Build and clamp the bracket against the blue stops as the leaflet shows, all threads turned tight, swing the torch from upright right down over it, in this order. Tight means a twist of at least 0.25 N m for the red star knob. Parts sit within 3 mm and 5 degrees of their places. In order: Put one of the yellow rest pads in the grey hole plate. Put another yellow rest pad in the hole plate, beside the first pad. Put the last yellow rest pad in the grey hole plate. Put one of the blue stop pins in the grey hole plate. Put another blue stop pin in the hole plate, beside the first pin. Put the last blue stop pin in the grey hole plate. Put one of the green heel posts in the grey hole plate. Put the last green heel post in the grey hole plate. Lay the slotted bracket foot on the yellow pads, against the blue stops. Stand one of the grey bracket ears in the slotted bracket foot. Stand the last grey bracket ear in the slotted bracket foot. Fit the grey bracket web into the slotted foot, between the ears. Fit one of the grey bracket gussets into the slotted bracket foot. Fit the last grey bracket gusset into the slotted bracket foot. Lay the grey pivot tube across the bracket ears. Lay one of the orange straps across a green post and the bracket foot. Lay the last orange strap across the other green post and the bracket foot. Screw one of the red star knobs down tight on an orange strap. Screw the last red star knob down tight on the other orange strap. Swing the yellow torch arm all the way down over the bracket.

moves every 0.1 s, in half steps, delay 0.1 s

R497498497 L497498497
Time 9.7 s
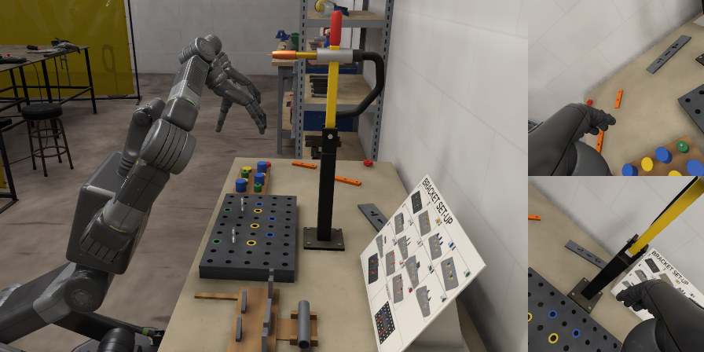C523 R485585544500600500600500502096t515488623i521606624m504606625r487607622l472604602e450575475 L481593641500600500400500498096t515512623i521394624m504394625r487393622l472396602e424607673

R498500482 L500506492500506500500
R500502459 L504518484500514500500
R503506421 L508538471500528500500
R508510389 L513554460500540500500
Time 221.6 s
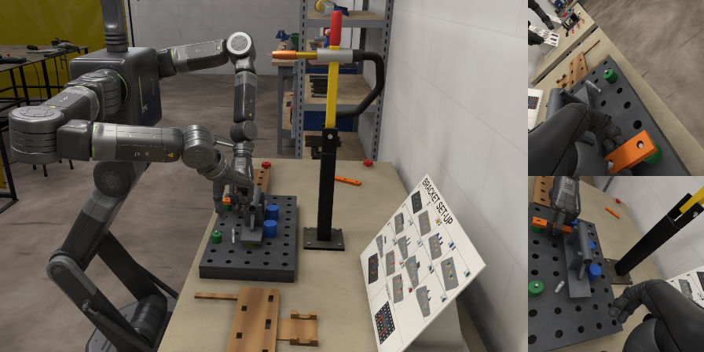C523 R482622492500600501569499572042t515518624i524575625m506575625r490540566l478539559e393561456 L480655576501600498508502600029t515476624i524432626m506432625r490458556l478458551e482546650

Ll501501504
Ll501502504
Lr500500502l500501505
Lr500500502
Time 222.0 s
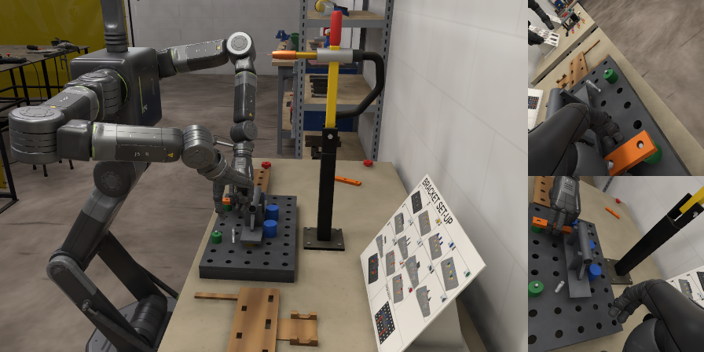C523 R482622492500600501569499572042t515518624i524575625m506575625r490540566l478539559e393561456 L480655576501600498508502600038t515480624i524427626m506427625r490460562l479460555e482546650

Lr500500502
Lr500500502
Lr500500502
L499494501r500500502
L497476503
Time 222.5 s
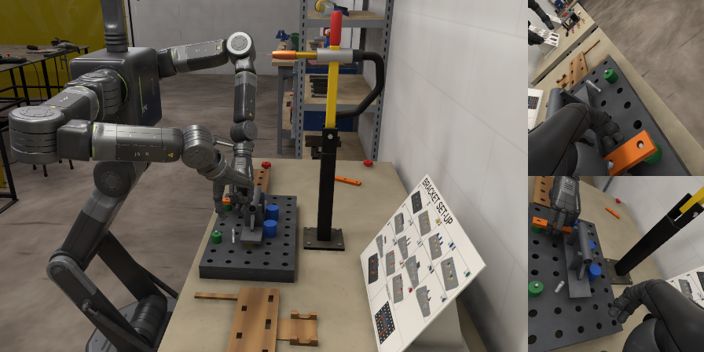C523 R482622492500600501569499572042t515518624i524575625m506575625r490540566l478539559e393561456 L480654576501600498508502600038t515480624i524427626m506427625r490460565l478461560e482546650

L499452510t500499500i500501500
L498436537m500501500
L498432567
L497446579e478444564
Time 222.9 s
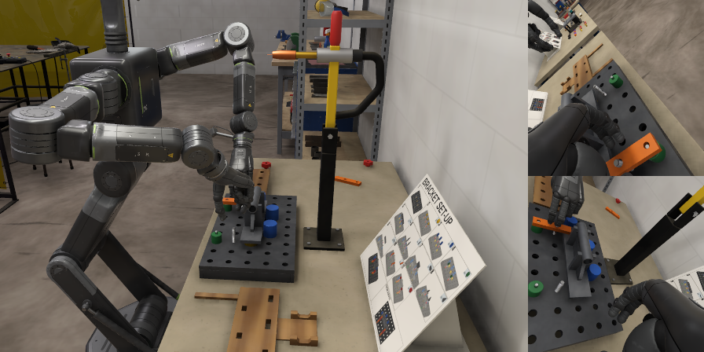C523 R482622492500600501569499572042t515518624i524575625m506575625r490540566l478539559e393561456 L480646580502600498508502600037t515479624i524428626m506427625r490460566l478461560e480539651

L496462571e482466566
L496478560e486486564
L497482552e486492561
L499482551e483496564
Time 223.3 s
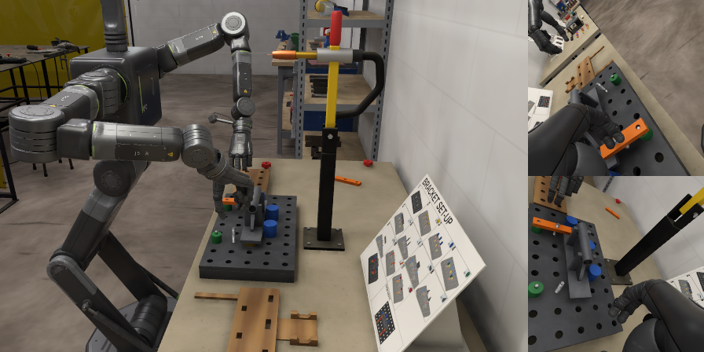C523 R482621493500600501569499572042t515518624i524575625m506575625r490540566l478539559e393561456 L479639593502600498508502600036t515479624i524428626m506428625r490460566l478461560e476531664

L499478559e478498573
L497474579e465502599
L497466599e447502623
L498462616e428512638
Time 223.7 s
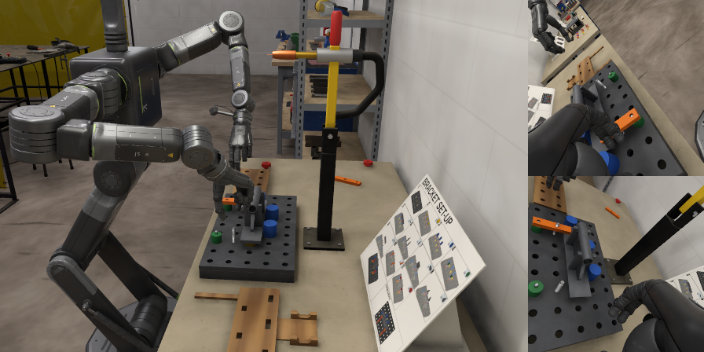C523 R482622492500600501569499572042t515518624i524575625m506575625r490540566l478539559e393561456 L479635605502600498508502600036t515479624i524428626m506428625r490460566l478461560e472531679

L497456629e404522648
L494454637e383538650
L496452642e364560644
L494452643501502501500e354584629
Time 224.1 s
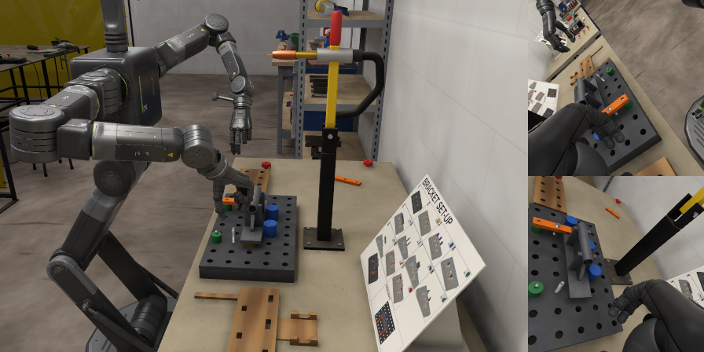C523 R482622493500600501569499572042t515518624i524575625m506575625r490540566l478539559e393561456 L478627629502600498507502600036t515479624i524428626m506428625r490460566l478461560e454535706

R499498501499500501500 L496452644e353598603
L497452643e363594575
R501498501 L498452644e383580549
L497454640e402558528
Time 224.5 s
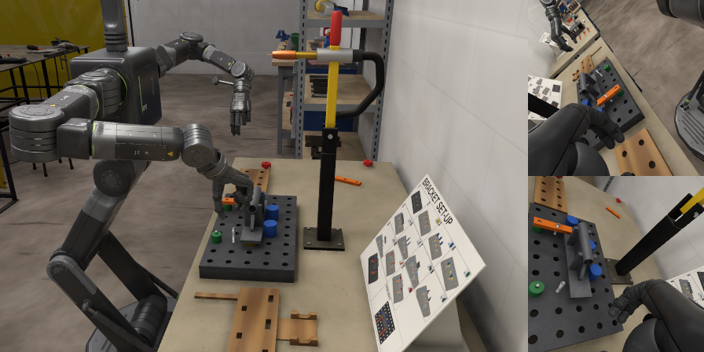C523 R482621493500600500569500572042t515518624i524575625m506575625r490540566l478539559e393561456 L477618655502600498508502600036t515479624i524428626m506428625r490460566l478461560e426552727

L498454633
L498460613
L498470586
L500480552
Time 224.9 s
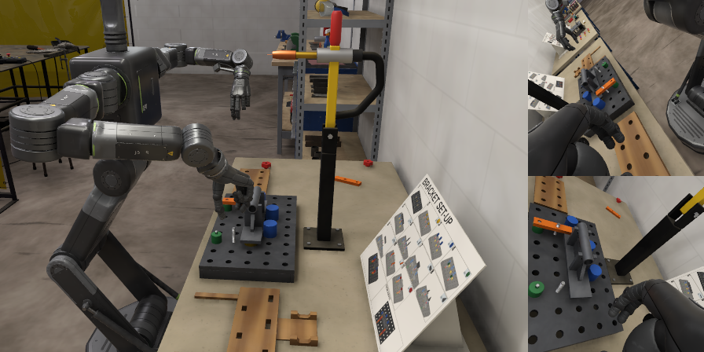C523 R482621493500600500569500572042t515518624i524575625m506575625r490540566l478539559e394561456 L475610681502600498507502600036t515479624i524428626m506428625r490460566l478461560e408563731

hold
R501500499
hold
hold
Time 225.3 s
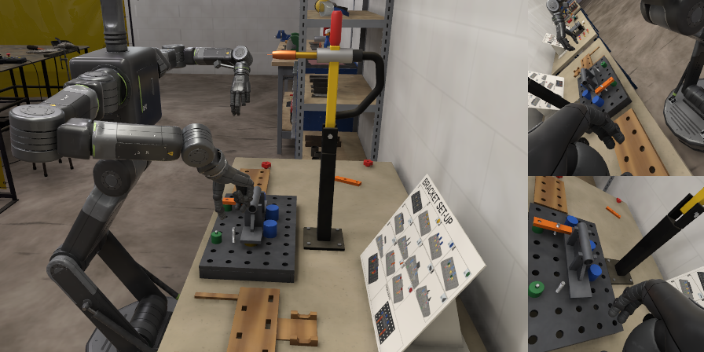C523 R482621493500600500569500572042t515518624i524575625m506575625r490540566l478539559e394561456 L475609684501600498508502600036t515479624i524428626m506428625r490460566l478461560e408563731

hold
hold
L503500500
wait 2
L503500500
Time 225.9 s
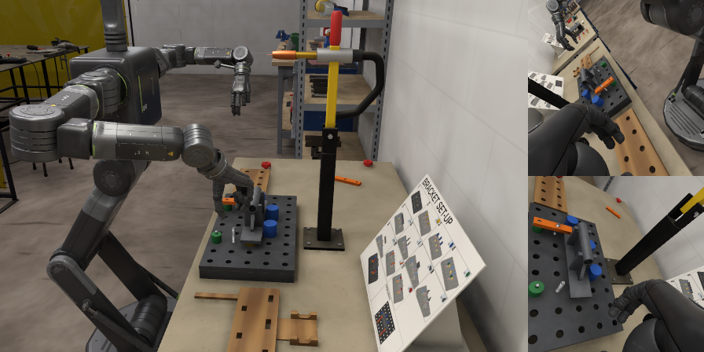C523 R482621493500600500569500572042t515518624i524575625m506575625r490540566l478539559e394561456 L476609684501600498508502600036t515479624i524428626m506428625r490460566l478461560e408562731

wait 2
B500500499
B502502492
B504505480
B508510466
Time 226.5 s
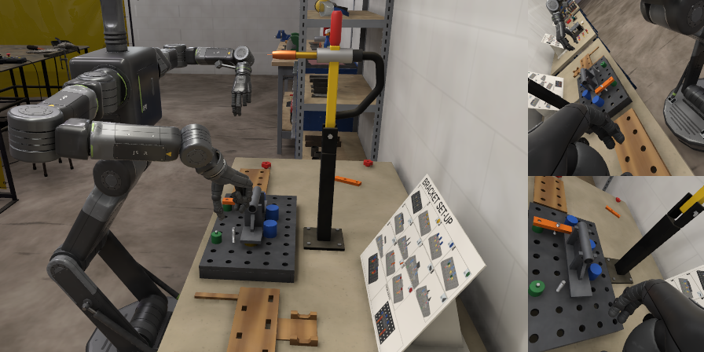C523 R481621492500600500570500571042t515518624i524575625m506575625r490540566l478539559e393561456 L477609683501600498510502600036t515479624i524428626m506428625r490460566l478461560e409562731

B511513453
B514516442
B515518433
B517519426
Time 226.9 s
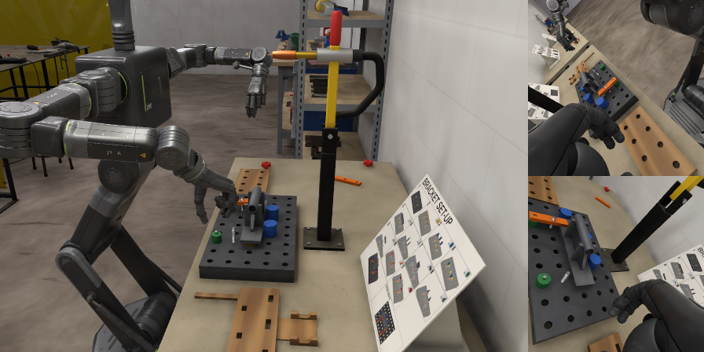C523 R471621486500600500580500561042t515518624i524575625m506575625r490540566l478539559e381561462 L494609675501600498523502597036t515479624i524428626m506428625r490460566l478461560e431562733

B519520422
B520521419
B519521420
B518520423
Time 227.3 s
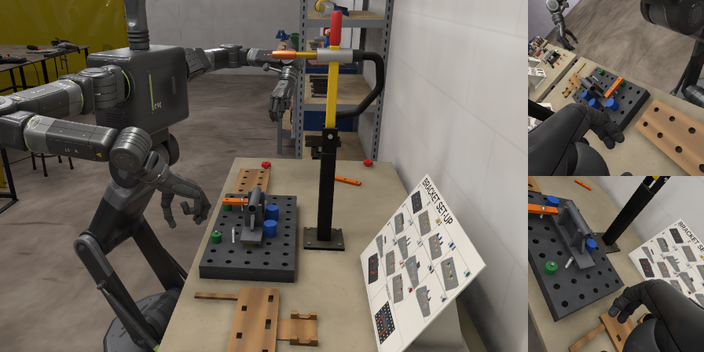C523 R451621478500600500592500539042t515518624i524575625m506575625r490540566l478539559e356561480 L521609657500600498547502588036t515479624i524428626m506428625r490460566l478461560e478562727

B517519429
B515517436
B512514447
B509511459
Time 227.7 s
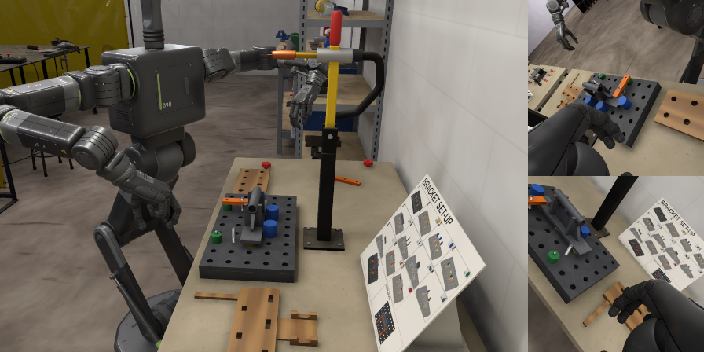C523 R438621477500600500597500523042t515518624i524575625m506575625r490540566l478539559e345561492 L536609641500600498561502579036t515479624i524428626m506428625r490460566l478461560e502562718

B506507473
B503503486
hold
hold
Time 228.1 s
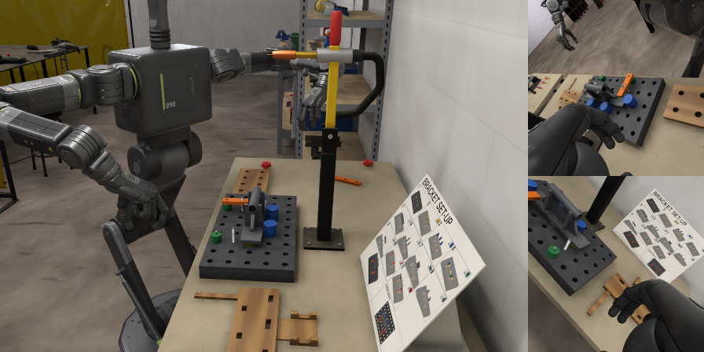C523 R432621476500600500599500516042t515518624i524575625m506575625r490540566l478539559e339561500 L541609633500600498566502575036t515479624i524428626m506428625r490460566l478461560e515562711

hold
hold
hold
hold
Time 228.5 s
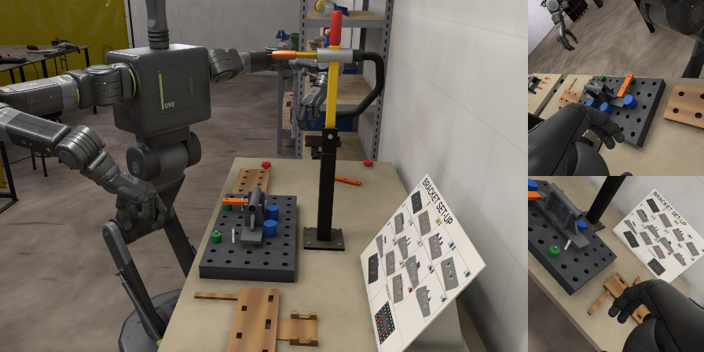C523 R432621476500600500599500516042t515518624i524575625m506575625r490540566l478539559e339561499 L541609633500600498566502575036t515479624i524428626m506428625r490460566l478461560e515562711

L501498496
L500494489494500500500
L501490476487498502500
L502484460479498505500
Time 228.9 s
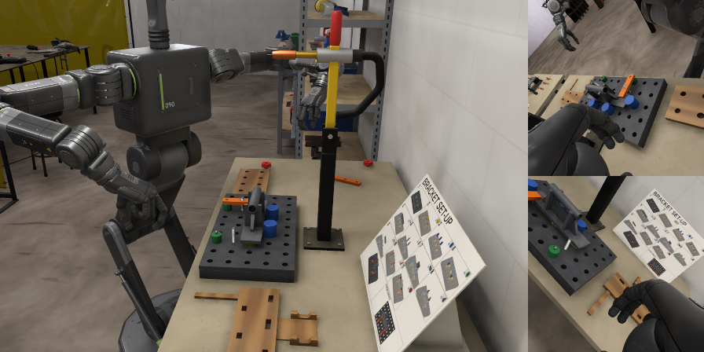C523 R432621476500600500599500517042t515518624i524575625m506575625r490540566l478539559e339561499 L541609632500600496566503575036t515479624i524428626m506428625r490460566l478461560e515562711

L504476443472496506500
L508466430463492507500
L513458419458488507500
L519448410452484507500
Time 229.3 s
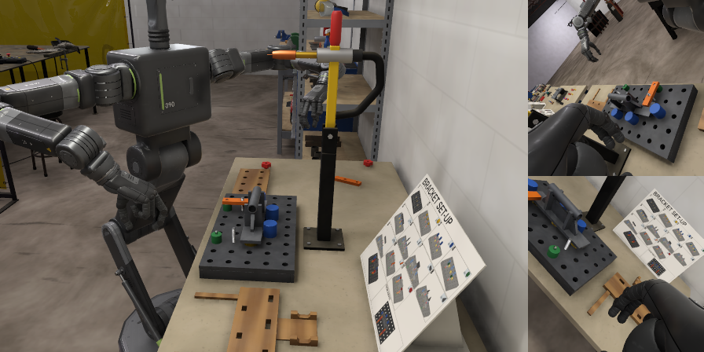C523 R432621476500600500599500517042t515518624i524575625m506575625r490540566l478539559e339561499 L542604620497597477563520575036t515479624i524428626m506428625r490460566l478461560e517561710

L530440404449478507500
L544434404448470509500
L560432405448462509500
L577432410451454511500
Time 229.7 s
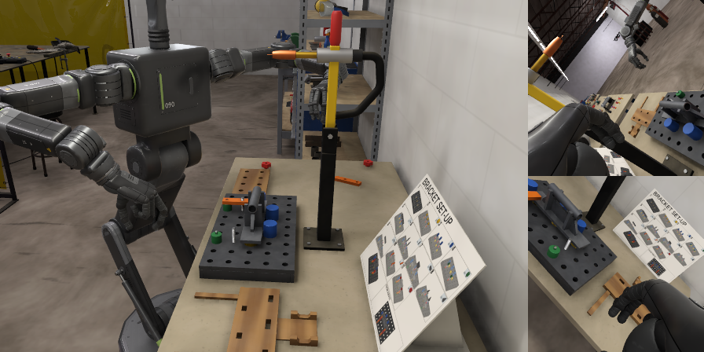C523 R432621476500600500599500517042t515518624i524575625m506575625r490540566l478539559e339561499 L548592602498585447550547573036t515479624i524428626m506428625r490460566l478461560e520558706

L594438421456446511500
L608450432465438514500e519488474
L619468447475432515500e520488473
L622490464484430517500e520486470
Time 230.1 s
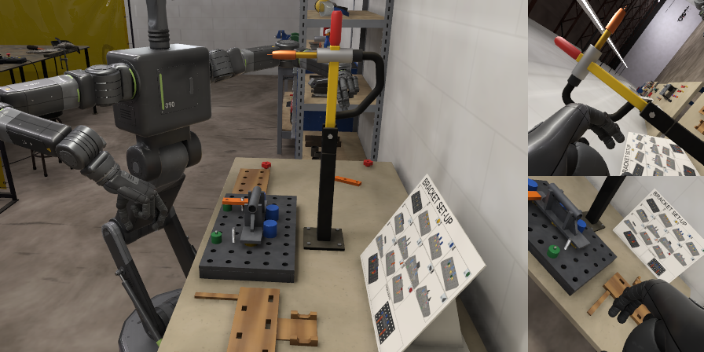C523 R432621476500600500599500517042t515518624i524575625m506575625r490540566l478539559e339561499 L570580585518568429515570570036t515479624i524428626m506428625r490460566l478461560e525555700

L623516481495430520500e520490470
L616540497506432525500e522490465
L601560510518436528500
L580578520525442532500e519498468
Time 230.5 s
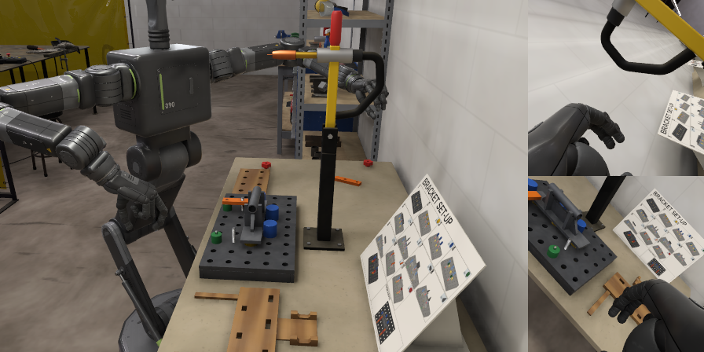C523 R432622476500600500599500517042t515518624i524575625m506575625r490540566l478539559e339561499 L590585584534571439479569569036t515479624i524428626m506428625r490460566l478461560e529553695

L557588529531448534500e518502470
L534596534536456537500e516502471
L515594536538464536500e513502474
L495588534536472537500e515498470
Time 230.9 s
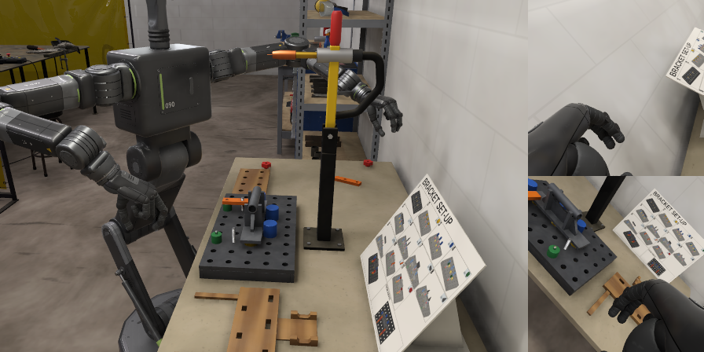C523 R432621476500600500599500516042t515518624i524575625m506575625r490540566l478539559e339561499 L600602590531589466443546568036t515479624i524428626m506428625r490460566l478461560e532553689

L483580533535478536500e513498471
L473568529532484533500e511500477
L470556526528490529500
L469544521522494526500
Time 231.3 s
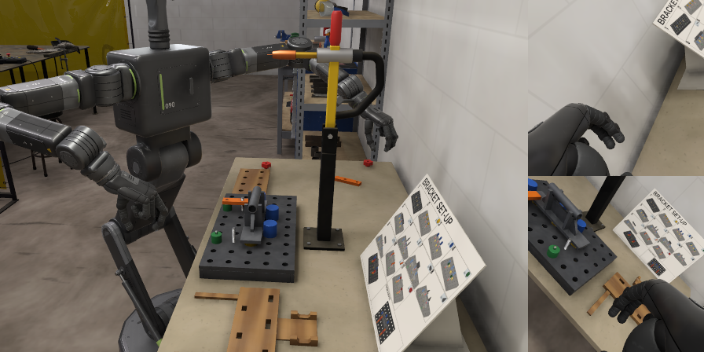C523 R432622476500600500599500517042t515518624i524575625m506575625r490540566l478539559e339561499 L596618597513599490426516566036t515479624i524428626m506428625r490460566l478461560e535553684

L476530516516496521500
L482520510512498514500
L492508506
hold
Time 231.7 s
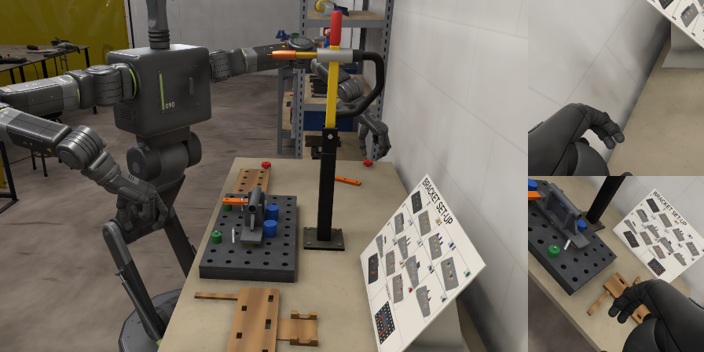C523 R432621476500600500599500517042t515518624i524575625m506575625r490540566l478539559e339561499 L591624600500600500424500565036t515479624i524428626m506428625r490460566l478461560e536553682

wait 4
L499496501
hold
hold
hold
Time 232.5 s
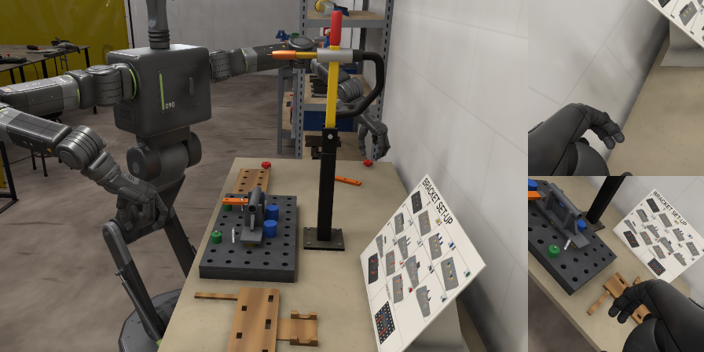C523 R432621476500600500599500517042t515518624i524575625m506575625r490540566l478539559e339561499 L591624600500600500424500565036t515479624i524428626m506428625r490460566l478461560e536553682

L497506511500490500500
L496514524500478500500
L496528543500464500500
L495536555500454500500
L495542564500446500500
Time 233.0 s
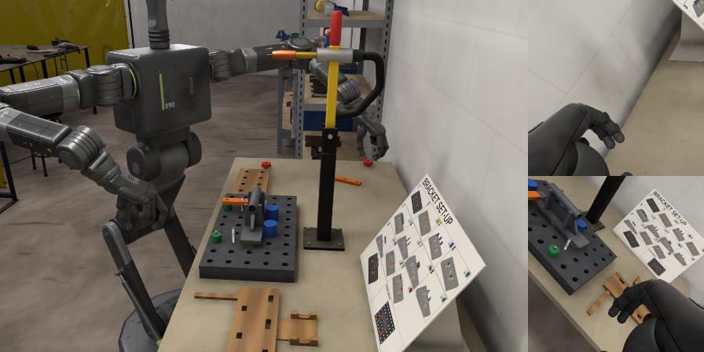C523 R432622476500600500599500517042t515518624i524575625m506575625r490540566l478539559e339561499 L590626604500600500417500555036t515479624i524428626m506428625r490460566l478461560e535554684

L493546568500442500500
L495546569500440500500
L493546568500440500500
L493544568500440500500e500512506
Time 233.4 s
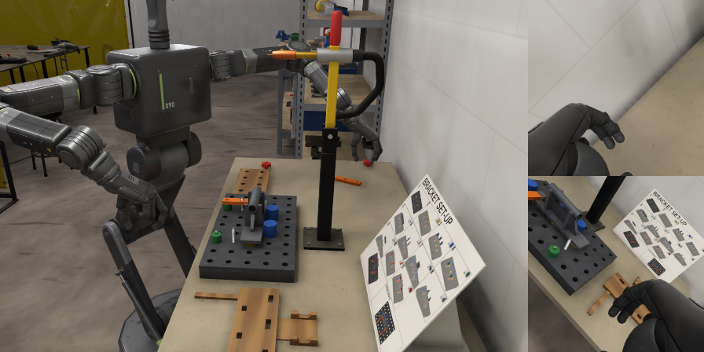C523 R432621476500600500599500517042t515518624i524575625m506575625r490540566l478539559e339561499 L589635616500600500402500522036t515479624i524428626m506428625r490460566l478461560e533558688

L493546568501440499500e500508500
L495546569501440499500e503508494
L493546568501440499500
L493546568500440500500
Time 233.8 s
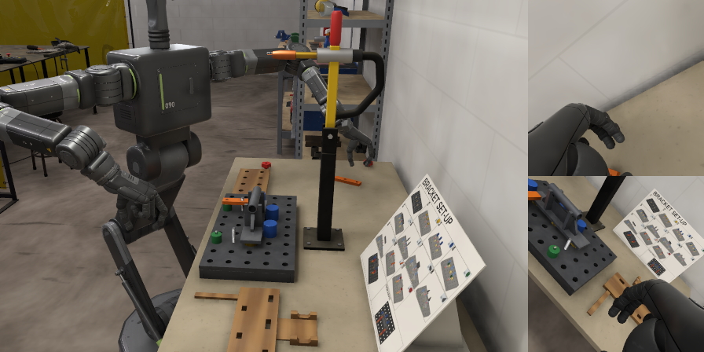C523 R432621476500600500599500517042t515518624i524575625m506575625r490540566l478539559e339561499 L588643629501600500402501483036t515479624i524428626m506428625r490460566l478461560e533560689

L493546568500440500500
L495546569500440500500e501524496
L496544568500440500500
L495544567501442501500
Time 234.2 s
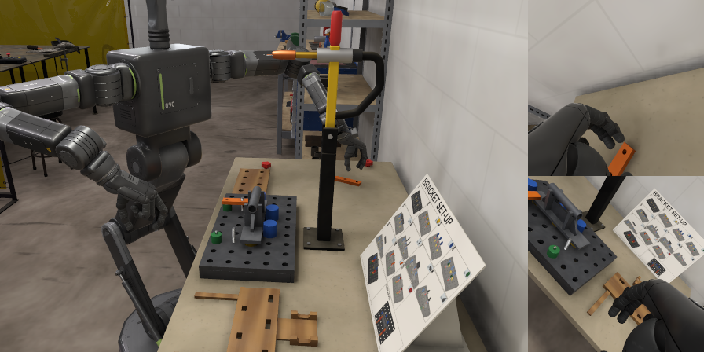C523 R432622476500600500599500517042t515518624i524575625m506575625r490540566l478539559e339561499 L586653644501600500418501442036t515479624i524428626m506428625r490460566l478461560e533564688

L495540558501448501500
L494532547503458500500
L495522534501470499500
L499510518500484500500
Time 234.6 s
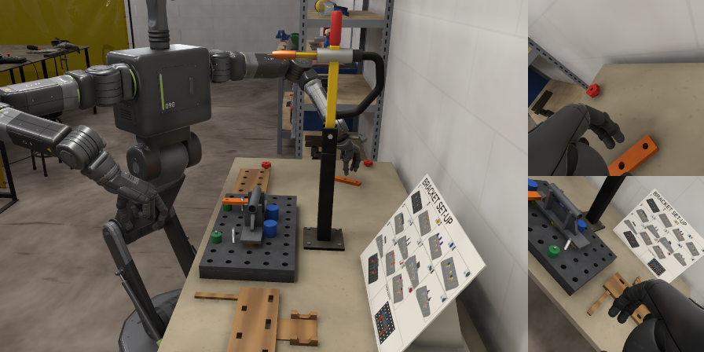C523 R432621476500600500599500517042t515518624i524575625m506575625r490540566l478539559e339561499 L585661654501600501441502419036t515479624i524428626m506428625r490460566l478461560e534567686

L500504508500494500500
hold
hold
L501516499
